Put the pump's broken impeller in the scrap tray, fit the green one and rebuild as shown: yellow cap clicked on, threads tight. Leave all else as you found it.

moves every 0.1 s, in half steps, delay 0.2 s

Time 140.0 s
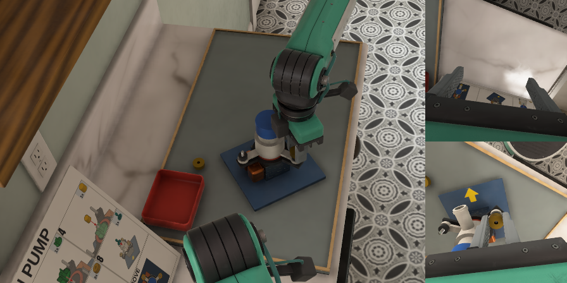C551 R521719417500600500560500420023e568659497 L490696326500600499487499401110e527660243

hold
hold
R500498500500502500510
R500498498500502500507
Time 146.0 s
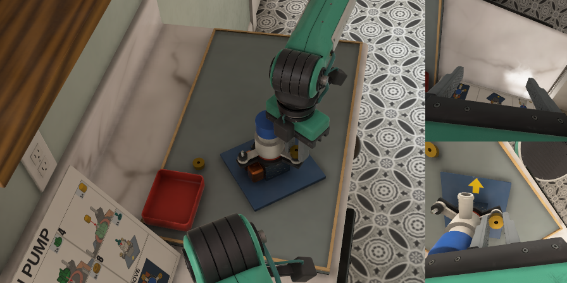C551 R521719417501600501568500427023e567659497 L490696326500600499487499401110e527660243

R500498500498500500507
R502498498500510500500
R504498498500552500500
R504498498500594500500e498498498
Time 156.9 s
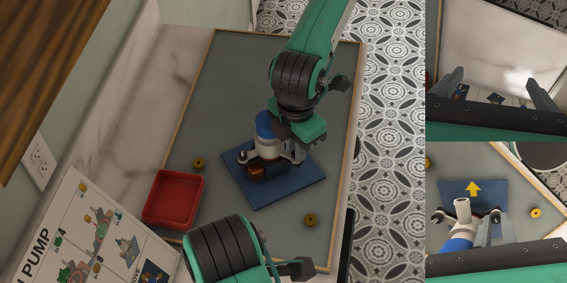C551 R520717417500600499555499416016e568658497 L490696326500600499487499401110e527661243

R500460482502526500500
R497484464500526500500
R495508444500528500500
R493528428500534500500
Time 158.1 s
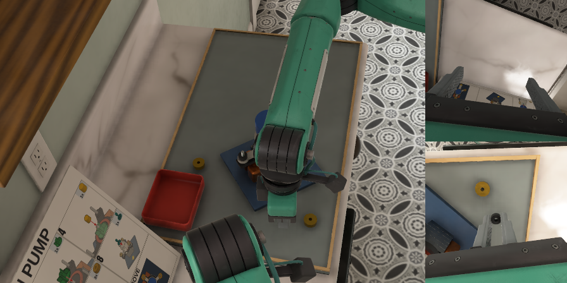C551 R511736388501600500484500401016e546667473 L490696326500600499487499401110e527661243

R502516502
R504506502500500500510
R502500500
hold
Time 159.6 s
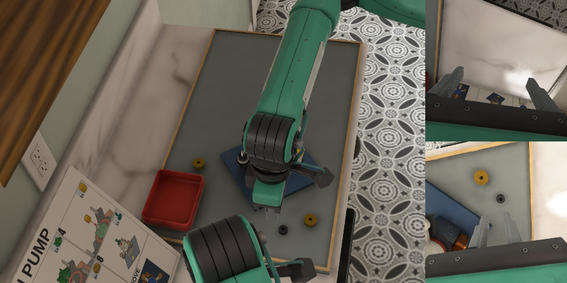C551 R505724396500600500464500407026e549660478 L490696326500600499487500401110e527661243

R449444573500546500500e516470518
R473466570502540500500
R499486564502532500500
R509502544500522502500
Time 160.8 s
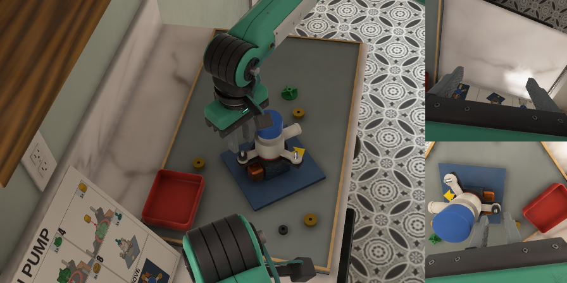C551 R495712419500600499422500437026e558655488 L490696326500600499487499401110e527661243

R502534500
R502526500
R504518500
R504508500502500500500
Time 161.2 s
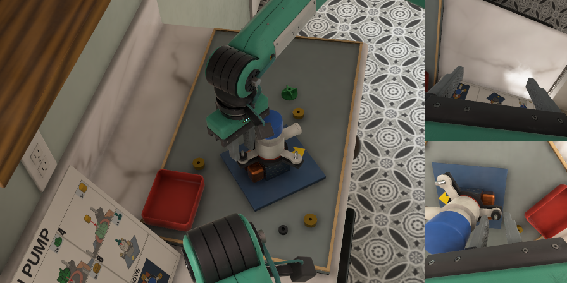C551 R495719419500600499422500437026e558659488 L490696326500600499487499401110e527661243

R502502500502500500473
hold
hold
hold
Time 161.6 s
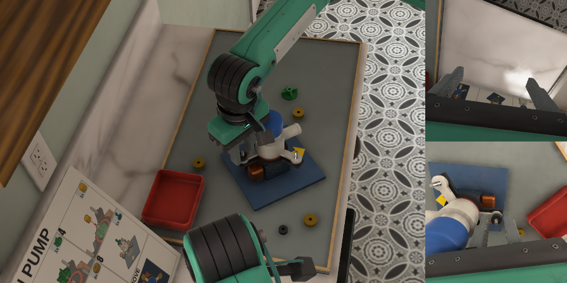C551 R495721419500600500422500437016e558659488 L490696326500600499487499401110e527661243

R502480500
R502460500500498500500
R502444500500494500500
R500440496500490500500
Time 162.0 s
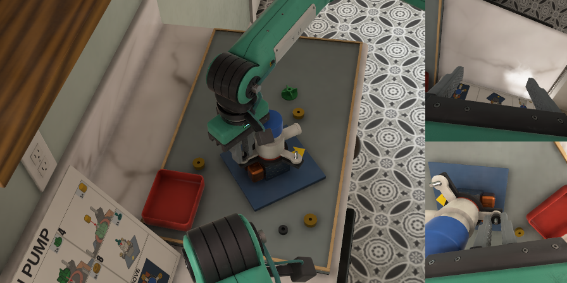C551 R495719420500600500422500437016e558658488 L490696326500600499487499401110e527661243

R490462482500488500500e484480480
R477494462500488500500
R463530443500484500500
R453560433500480500500
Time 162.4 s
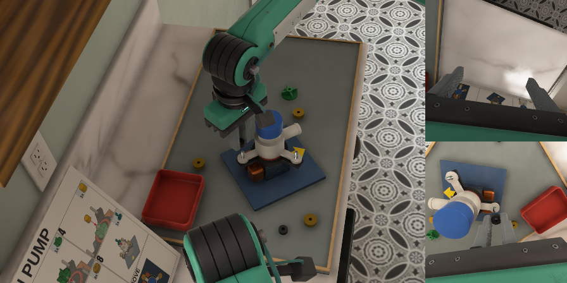C551 R493710417500600500427500431016e555654484 L491696326500600499487499401110e527660243

R455584435500478502500
R465594445500478502500
R479588464498484502500
R490576482498492502500
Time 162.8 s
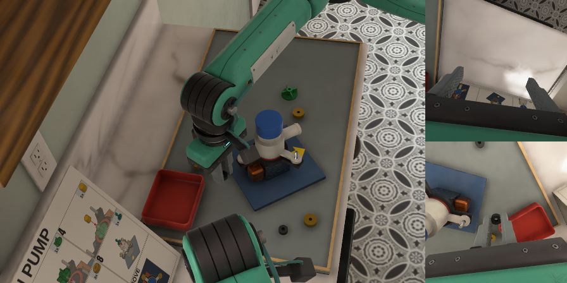C551 R483724404501600501438501421016e544662471 L490696326500600499487499401110e527661243

R498556494
R502536500
R502518502
R502506502500500502510
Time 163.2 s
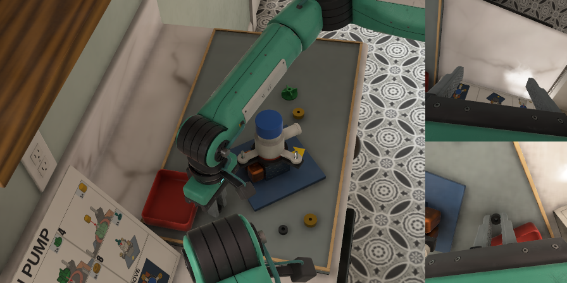C551 R480739400500600500443500418016e543669468 L490696326500600499487499401110e527660243

hold
hold
hold
R502498500
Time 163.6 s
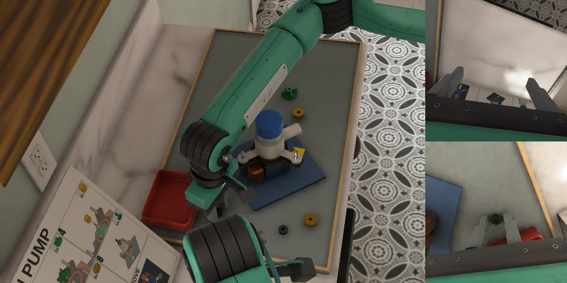C551 R480741400500600500443500418026e543670468 L490696326500600499487499401110e527660243

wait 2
R502476500500498500500
R504452504
R506428516500496500500e504460512
R508414532500492500500
R511404550500488500500
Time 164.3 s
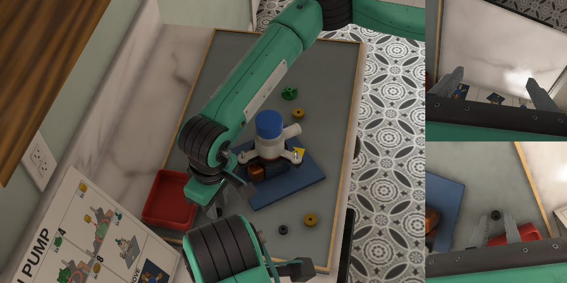C551 R481734401500600500444500417026e543665470 L490696326500600499487499401110e527661243

R515406564500488498500
R521428584500488498500
R525454598500488500500
R534476607500488500500
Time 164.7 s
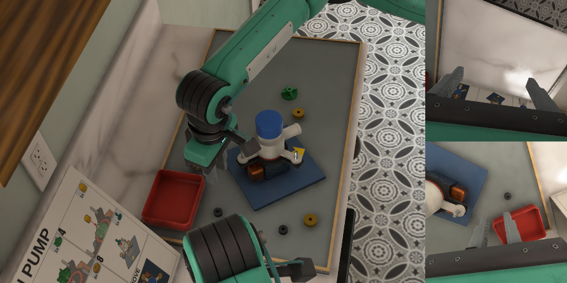C551 R484713415500600500452500412026e551656480 L490696326500600499487500401110e527661243

R542488607500488500500
R557492595500488500500e571498567
R571492579502490498500
R569492555502492498500
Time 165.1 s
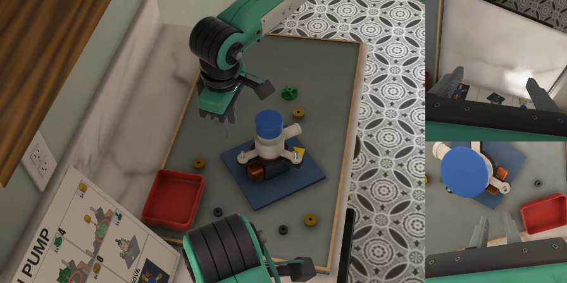C551 R492710435499600500459499409026e567655496 L490696326500600499487499401110e527661243

R558494531500492500500
R550496499500492500500
R544500475500494498500
R528508474500496498500
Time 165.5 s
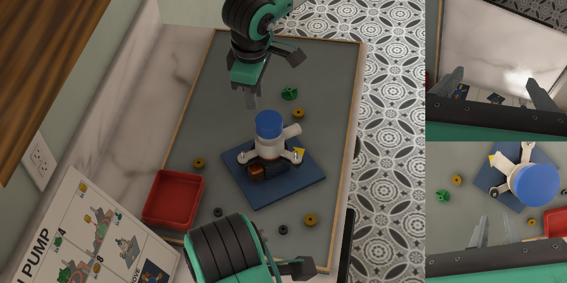C551 R506709445499600500465499406026e578656504 L490696326500600499487499401110e527661243

R512516486
R504512496500498500500
hold
hold
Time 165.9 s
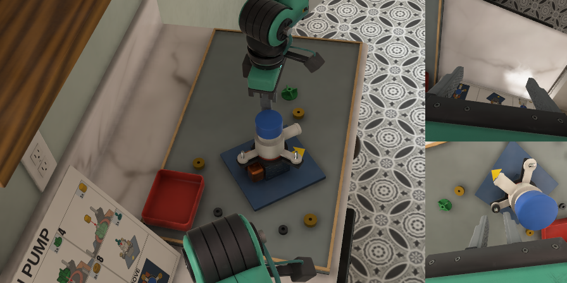C551 R510711440500600500468500405026e578657504 L490696326500600499487499401110e527661243

hold
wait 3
R502498498
hold
hold
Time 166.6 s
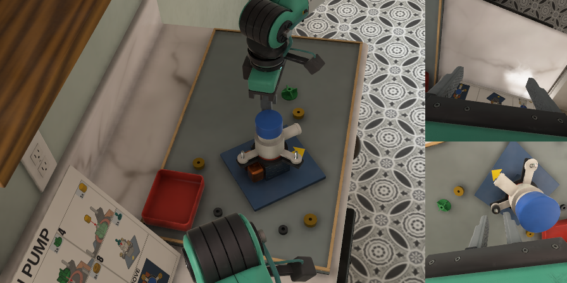C551 R510711441500600500468500405026e578657504 L490696326500600499487499401110e527661243

hold
R502514498
R502530498
R502536500
R502534500
R502526500
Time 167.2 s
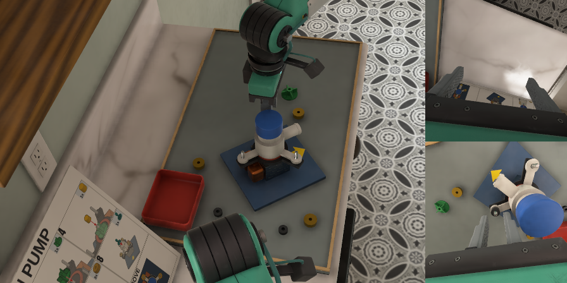C551 R510716440500600500468500405026e578659504 L490696326500600499487499401110e527661243

R502516500e492500494
R502508498
R504502498500500500474
hold
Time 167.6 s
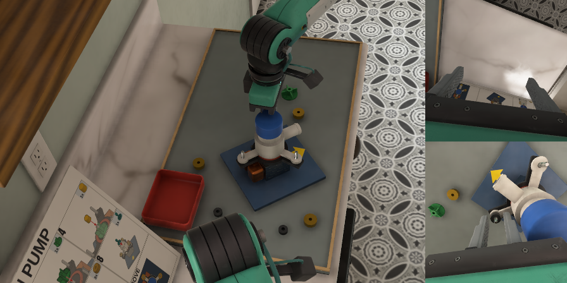C551 R510721441500600500468500405026e578659504 L490696326500600499487499401110e527660243

R502498500
hold
hold
hold
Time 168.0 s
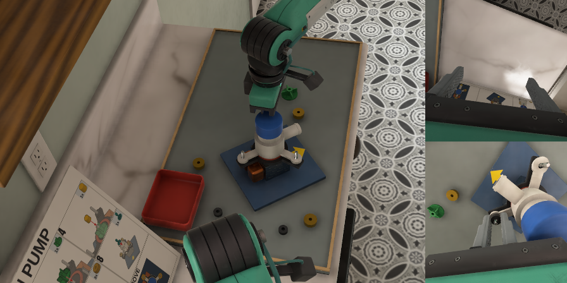C551 R510722441500600500468500405017e578660504 L490696326500600499487499401110e527660243

hold
R502478498500502500500
R502456498500506500500
R502442500502522502500
R506440502502540500500
R526464510500548500500
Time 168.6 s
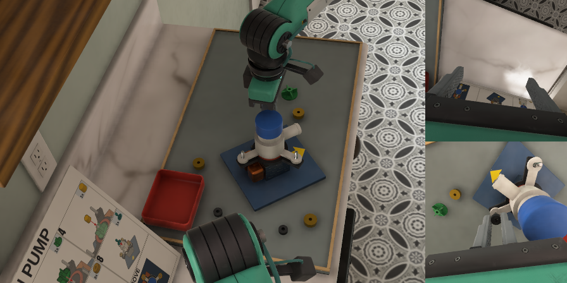C551 R510712441500600500457500410017e578657504 L490696326500600499487499401110e527660243

R548494519500554500500
R572532531500570500500
R587560537500586500500e577520539
R587580537500592500500e577524535
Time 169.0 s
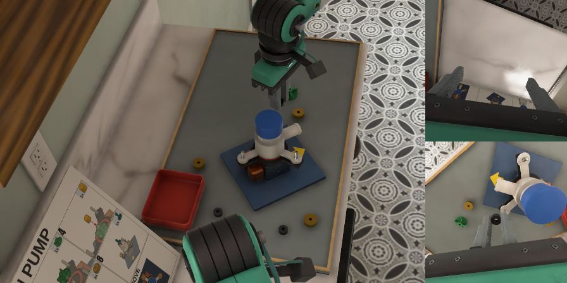C551 R522715445500600501420500439017e587657509 L490696326500600499487499401110e527660243

R576588531500590500500e564526527
R554586521500566498500
R530576512500536500500
R514556504500516500500
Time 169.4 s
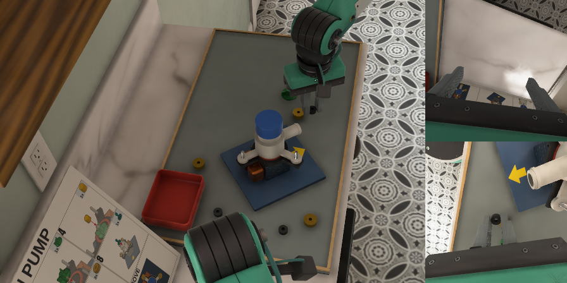C551 R535731451500600500401500488017e602663514 L491696326500600499487499401110e527660243

R506538500
R502520498
R502506498500500500510
R502498498500500500509
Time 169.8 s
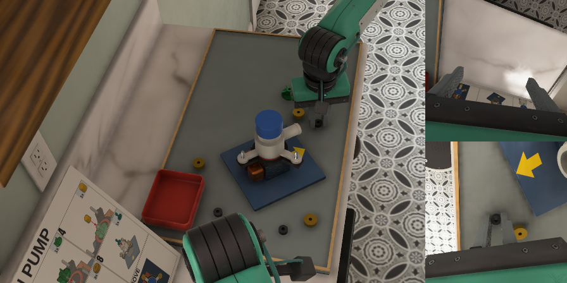C551 R537741452500600500400500495017e602666514 L490696326500600499487499401110e527660243

hold
hold
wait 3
R502478498
R500452498500502500500
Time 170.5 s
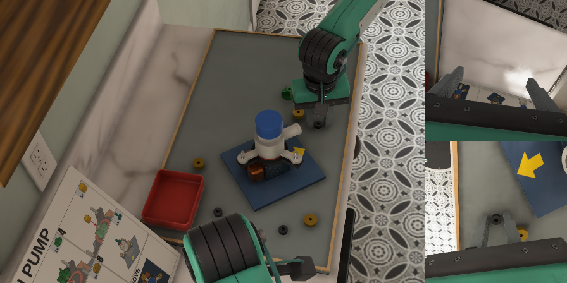C551 R537741451500600500400500495026e602666514 L490696326500600499487499401110e527660243

R494422492500516500500
R488400484500534500540
R480390476502552500540e470466490
R472390470502564500536e456460485
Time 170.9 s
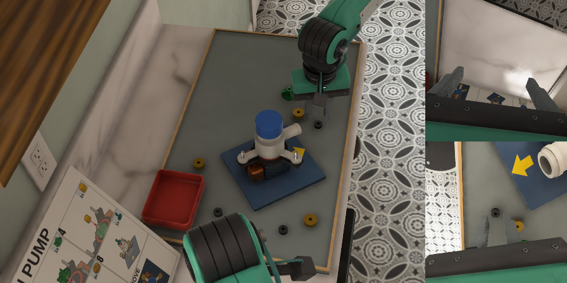C551 R536729451500600500400500504026e602662514 L490696326500600499487499401110e527660243

R463396463500568500500
R455404453500570500500
R441428439500572500500
R431456429500570500500
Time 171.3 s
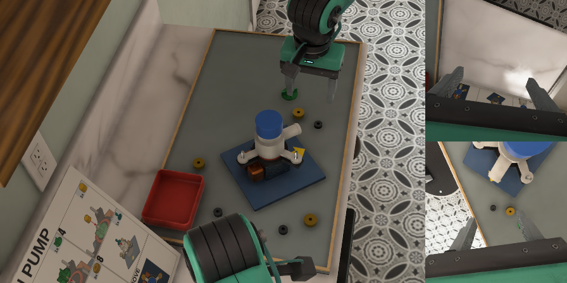C551 R528706444500600500413500549070e591654510 L490696326500600499487499401110e527660243

R431480431500562500500e411476443
R441492441502550500500
R461498457500536500500
R480500474500522502500
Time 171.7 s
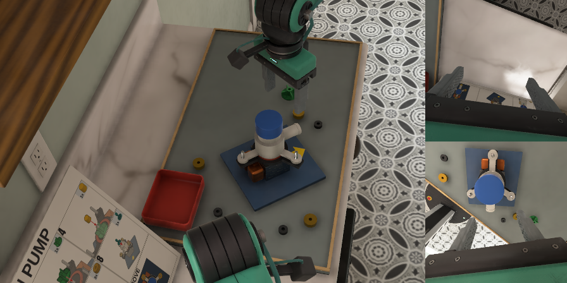C551 R513697430501600500447500585070e572648499 L490696326500600499487499401110e527660243

R492498490500510502500
R500498498
hold
hold
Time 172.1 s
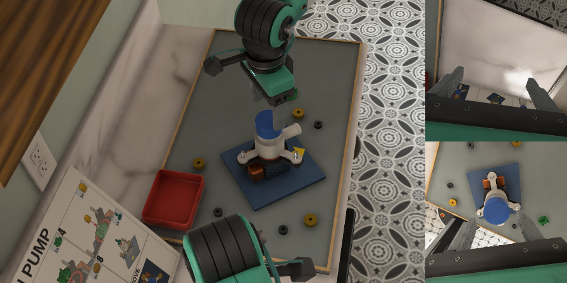C551 R508697425500600500459500591070e568648496 L490696326500600499487499401110e527660243

R502516500e498518498 Le494510504
R502538500
R502560500
R502570500
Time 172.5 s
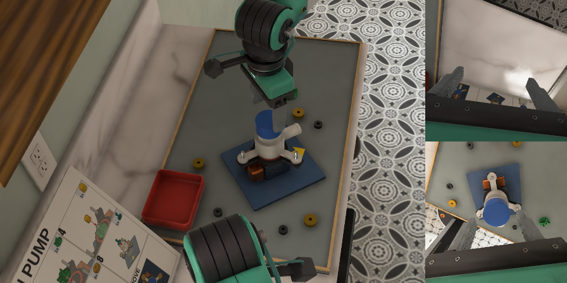C551 R509702425501600500459500591070e568651496 L490696326500600499487499401110e527661243

R504566500
R504550500
R502536500
R502524498
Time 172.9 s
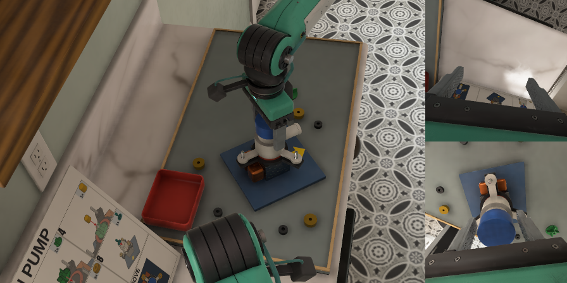C551 R509715426500600500459500591070e568657497 L490696326500600499487499401110e527661243

R502510498
R502502500500500500460
R502500500500500500460
R502498500500500500460
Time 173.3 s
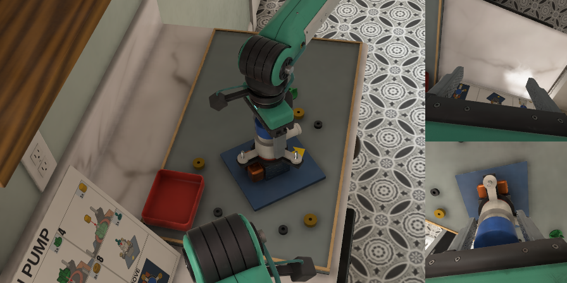C551 R508719426500600500459500591069e568659497 L490696326500600499487499401110e527661243

R502498498500500500490
R502498498500500500490
R502498500500500500490
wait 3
R504480498
R502460500
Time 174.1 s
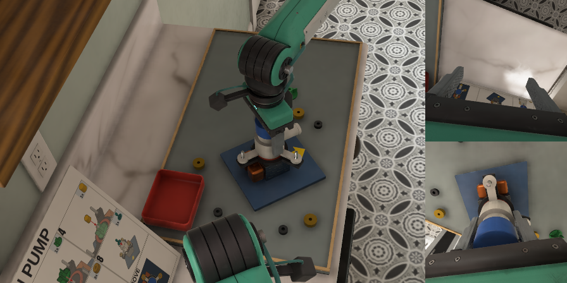C551 R508719426500600500459500591057e568659497 L490696326500600499487499401110e527661243

R498444504
R492442512e502474500
R471462534e504482502
R449484559e504494502
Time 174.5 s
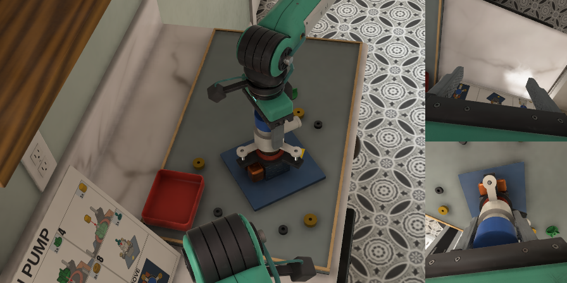C551 R508710426501600500459500591057e568655497 L490696326500600499487499401110e527661243

R431498579
R425502585500500502500
R431522579
R441550569
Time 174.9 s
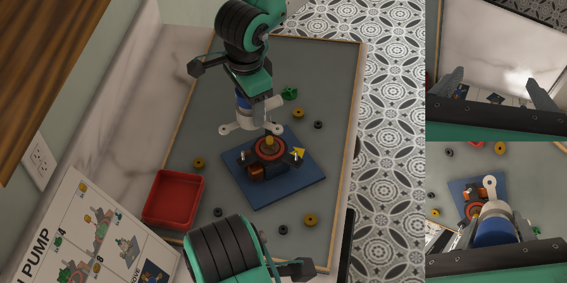C551 R494707443501600499459501591057e569655498 L490696326500600499487499401110e527661243

R455578553
R467594539
R480590524
R488574514e488526490
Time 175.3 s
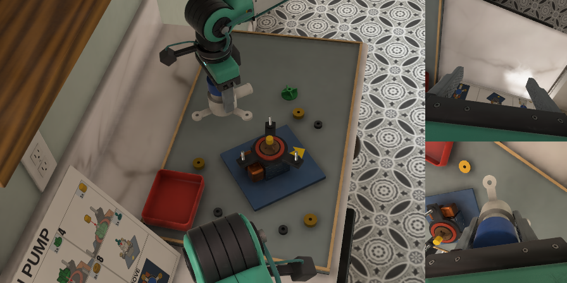C551 R484723455501600500459501591057e567662497 L490696326500600499487499401110e527661243

R496552506
R502532500
R502516498
R502506498500500500513
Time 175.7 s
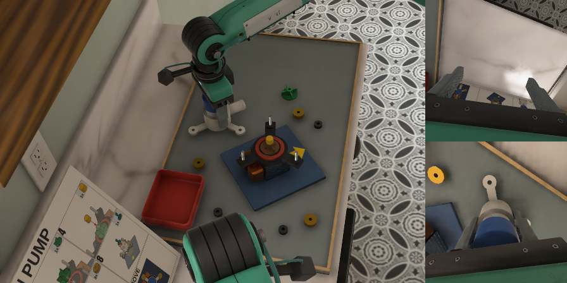C551 R482735458500600500459500591057e566666496 L490696326500600499487499401110e527661243

hold
hold
hold
R502478498
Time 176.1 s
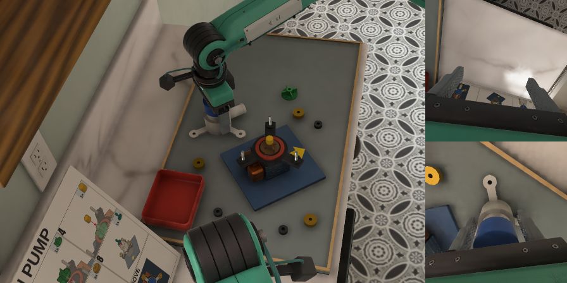C551 R482737458500600500459500591070e566666496 L490696326500600499487499401110e527661243

R502452498
R502424500
R506406498
R516414482
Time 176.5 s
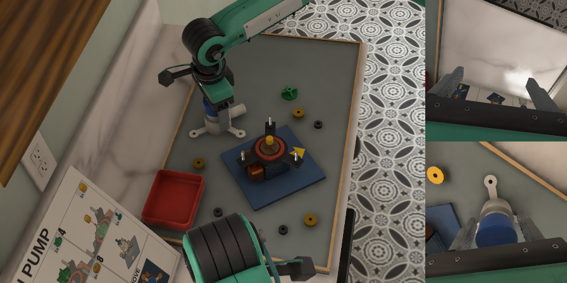C551 R482730458500600500459500591070e567663496 L490696326500600499487499401110e527661243

R531436464500500500460
R553458443500500500460
R569470425500500500464
R577484415e498488498
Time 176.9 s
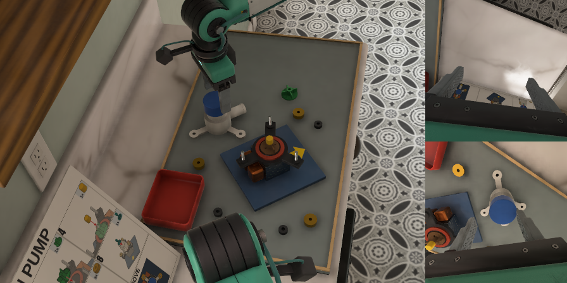C551 R486714452500600500459500591049e569658498 L490696326500600499487499401110e527661243

R577494413e496488496
R569498423e492498494
R557500437e490502492
R539498457
